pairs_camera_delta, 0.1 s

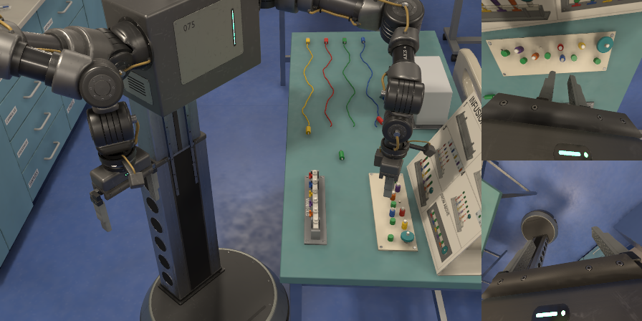R -222 98 1188, 6 78 62, -70 47 -53, 110. L 392 74 1551, 5 79 61, -37 59 -72, 25. Camera 1138, -6 -79 -62

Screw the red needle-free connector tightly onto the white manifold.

R: position x=+0 y=+0 z=+0 | L: position x=+40 y=+20 z=+11 rotation rx=-0.5 ry=-11.6 rz=-9.5
